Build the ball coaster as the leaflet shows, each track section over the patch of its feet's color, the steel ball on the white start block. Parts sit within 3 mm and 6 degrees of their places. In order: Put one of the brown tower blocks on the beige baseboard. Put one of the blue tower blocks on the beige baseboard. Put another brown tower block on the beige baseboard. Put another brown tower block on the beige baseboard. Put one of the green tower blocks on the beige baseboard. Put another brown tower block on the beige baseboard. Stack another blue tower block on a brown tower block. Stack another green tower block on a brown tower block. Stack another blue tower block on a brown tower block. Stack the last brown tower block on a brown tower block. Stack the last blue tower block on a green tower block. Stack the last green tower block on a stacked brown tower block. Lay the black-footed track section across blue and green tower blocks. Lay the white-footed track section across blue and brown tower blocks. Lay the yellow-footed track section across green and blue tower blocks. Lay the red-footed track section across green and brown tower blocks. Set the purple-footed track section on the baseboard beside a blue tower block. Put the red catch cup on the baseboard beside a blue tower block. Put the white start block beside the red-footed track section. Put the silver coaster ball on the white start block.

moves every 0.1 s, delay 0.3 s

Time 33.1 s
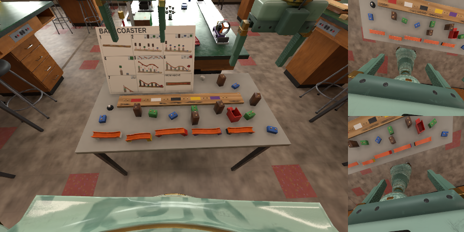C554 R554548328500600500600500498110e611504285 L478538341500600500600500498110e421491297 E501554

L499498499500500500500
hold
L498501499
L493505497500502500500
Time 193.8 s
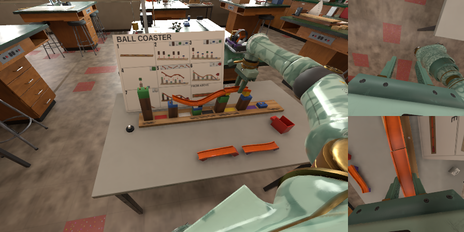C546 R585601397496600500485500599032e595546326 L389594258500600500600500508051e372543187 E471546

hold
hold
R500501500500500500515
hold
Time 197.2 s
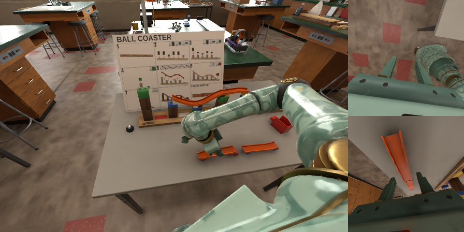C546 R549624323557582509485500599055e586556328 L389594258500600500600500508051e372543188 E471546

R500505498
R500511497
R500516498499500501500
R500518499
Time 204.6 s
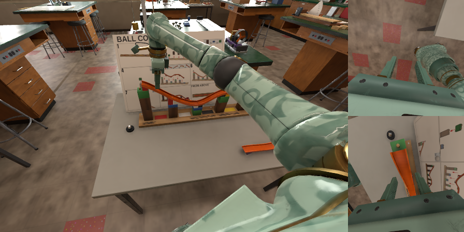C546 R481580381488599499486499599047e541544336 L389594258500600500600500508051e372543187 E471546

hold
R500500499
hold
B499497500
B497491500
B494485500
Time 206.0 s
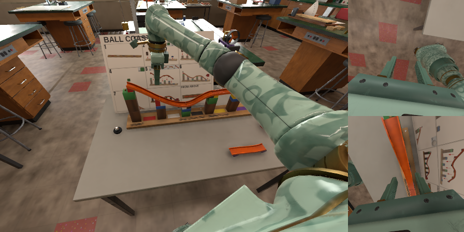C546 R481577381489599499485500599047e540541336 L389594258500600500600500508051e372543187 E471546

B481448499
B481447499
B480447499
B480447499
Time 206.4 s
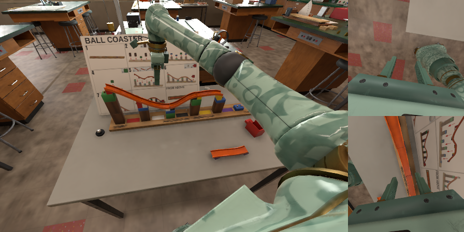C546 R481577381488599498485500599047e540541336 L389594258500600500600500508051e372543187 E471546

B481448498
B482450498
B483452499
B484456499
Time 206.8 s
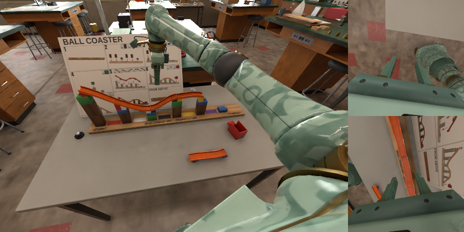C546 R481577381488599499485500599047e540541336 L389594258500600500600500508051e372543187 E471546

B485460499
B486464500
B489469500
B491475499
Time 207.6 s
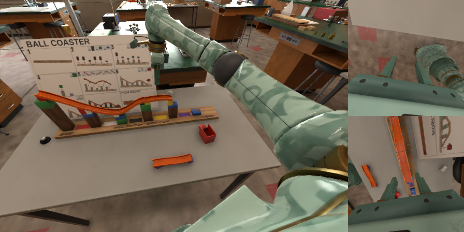C546 R481577381488599499485500599047e539541336 L389594258500600500600500508051e372543187 E471546

hold
hold
hold
R502504493500500499500
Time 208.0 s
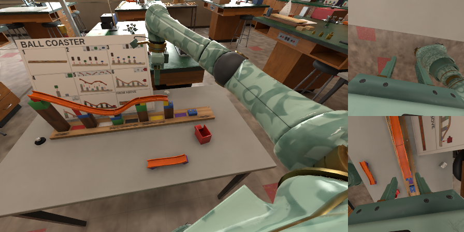C546 R481577381488599499485500599047e540541336 L389594258500600500600500508051e372543187 E471546

R503510484500500497500
R506516474501500496500
R508522466501500494500
R509526460501499493500
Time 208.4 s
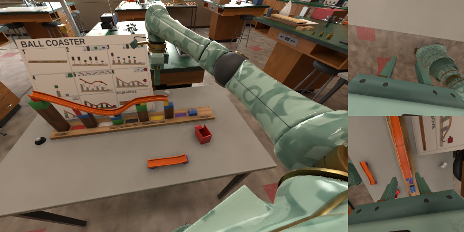C546 R481578380489599499485500599047e541542336 L389594258500600500600500508051e372543187 E471546

R509527457500499493500
R510528456500500492500
R510528457500500492508
R510527457500500492500
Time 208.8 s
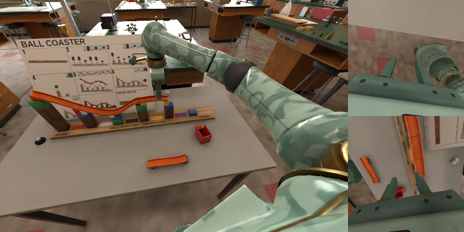C546 R484587366497600501485498599047e550548337 L389594258500600500600500508051e372543187 E471546

R510527456500500492500
R509527456501499493500
R509528457501499493500e495512497
R509528457500500492500e491513497
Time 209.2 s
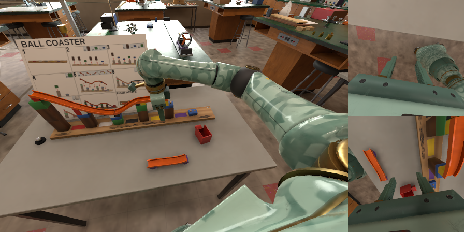C546 R488599347509600502485499599055e554551336 L389594258500600500600500508051e372543187 E471546

R509528458500500492500e487512497
R508530462501500493500e486516495
R507530469501500494500
R505525481500499496500
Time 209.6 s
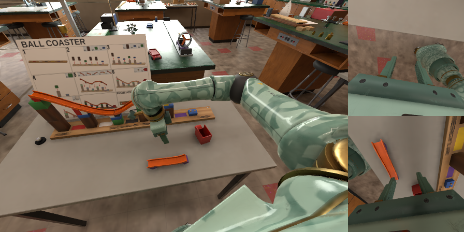C546 R492612328520598504484499599055e552556335 L389594258500600500600500508051e372543188 E471546

R502519492
R500511497
hold
R500499500500500500500
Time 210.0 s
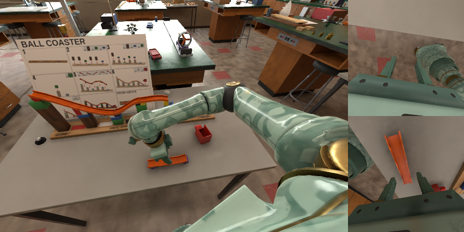C546 R495625314529595505483500599055e548563333 L389594258500600500600500508051e372543188 E471546

hold
hold
R500505500
R500511500
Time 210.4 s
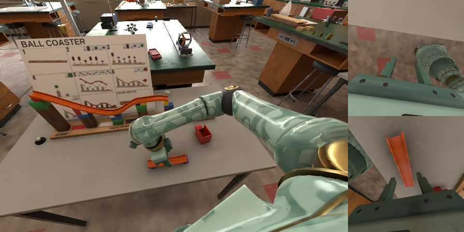C546 R495627314530595505483500599055e547565332 L389594258500600500600500508051e372543188 E471546

R500516499499501501500
R500518499
R500516500
R500512500
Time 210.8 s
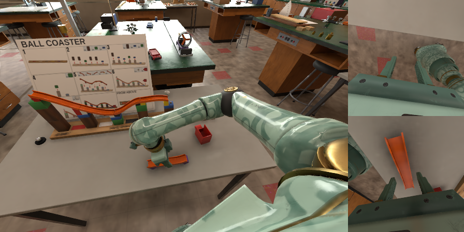C546 R495630314530595505483500599055e547567331 L389594258500600500600500508051e372543187 E471546

R500506499
hold
hold
R500499500500500500464
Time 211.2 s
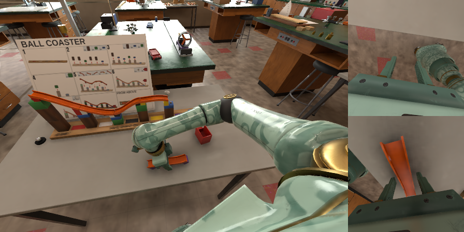C546 R495637314529596504484501599055e548572329 L389594258500600500600500508051e372543187 E471546

hold
hold
hold
hold
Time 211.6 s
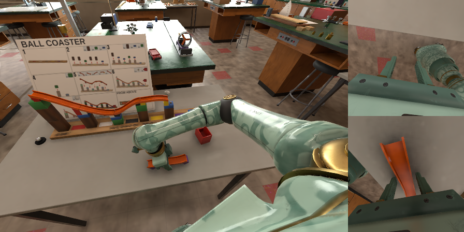C546 R495637314529596504484501599035e548572329 L389594258500600500600500508051e372543187 E471546

hold
R500491500
R501480501
R502469507500500501500e506481509
R504461515499500503500e513477510
R507461525498500506500
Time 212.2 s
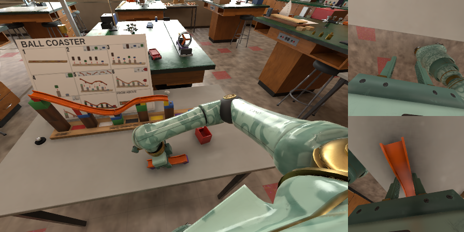C546 R495636314529596504484501599032e548571330 L389594258500600500600500508051e372543187 E471546

R509466535498500509500
R510472541498500511500
R511477545498500512500
R512481547498500512500
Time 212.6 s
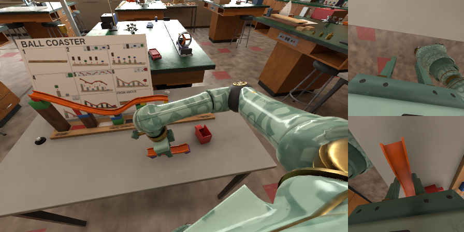C546 R497620320523597503484501599032e554561334 L389594258500600500600500508051e372543187 E471546

R512484548499500511500
R512486548499501511500
R512486548499501512500
R513487548499500512500
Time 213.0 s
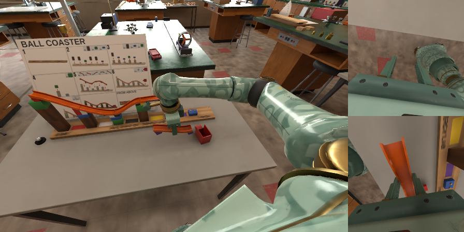C546 R501609340506600500483501599032e570558333 L389594258500600500600500508051e372543187 E471546

R512488548499500511500
R512493549499500511500
R512500547499500511500
R509515537499500509500
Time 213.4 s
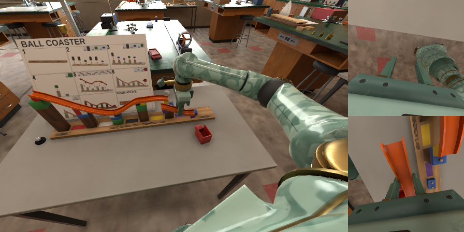C546 R507603362488599497483501599032e577557331 L389594258500600500600500508051e372543187 E471546

R505528525500500506500
R503529512
R500523502
R499512499
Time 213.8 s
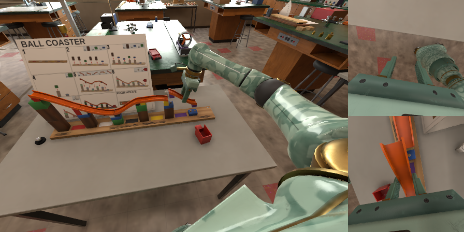C546 R512604382472596494483501598032e574559331 L389594258500600500600500508051e372543187 E471546

hold
R500500499
hold
R500500499
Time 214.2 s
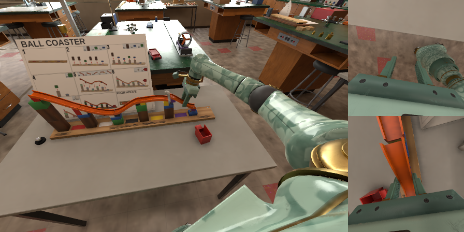C546 R513614385470595495483500599032e572563331 L389594258500600500600500508051e372543187 E471546

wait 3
R497501500
R494502500500501501500
R494502500
R497501500
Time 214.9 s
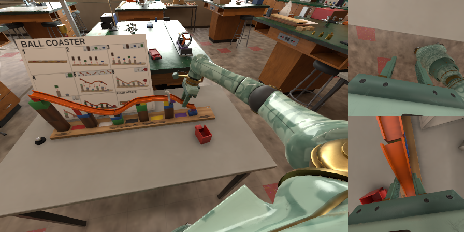C546 R512614385470595495483500599032e572564331 L389594258500600500600500508051e372543187 E471546

R498502500
R499504499
R500505499
R500505500
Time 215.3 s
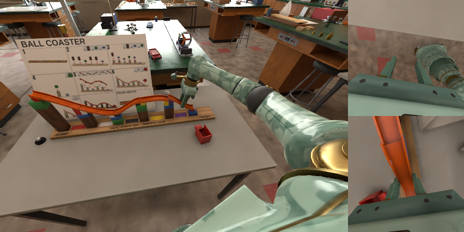C546 R510615386470595495484500599032e571564331 L389594258500600500600500508051e372543187 E471546

R500504500
R500504500
hold
hold
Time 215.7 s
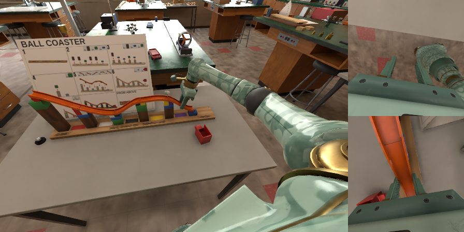C546 R510618386470595495484500599032e570565331 L389594258500600500600500508051e372543187 E471546

hold
R501501499500500500515
hold
R500500500
hold
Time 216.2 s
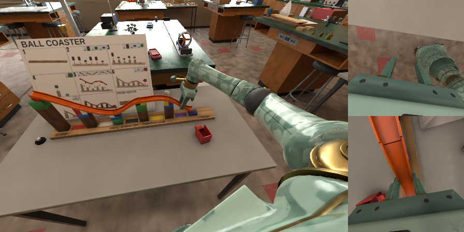C546 R510618386470595495484500599032e570566331 L389594258500600500600500508051e372543188 E471546

hold
hold
R501491499
R501481499
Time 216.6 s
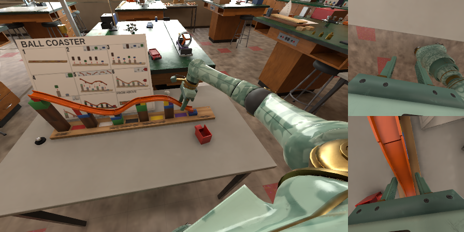C546 R510619386470595495484500599047e570566330 L389594258500600500600500508051e372543187 E471546

R503473496500502500500
R506469492500505499500
R509475489500510497500
R511485487500515496500
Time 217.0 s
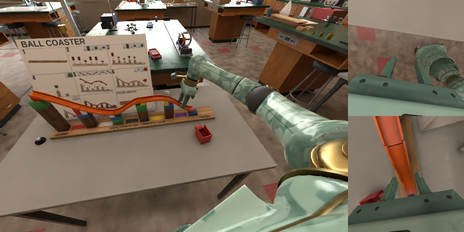C546 R510613385469595496485499599047e571564331 L389594258500600500600500508051e372543187 E471546

R512494486499517496500
R513498485499518497500
R513501484499518496500
R513503484499517496525
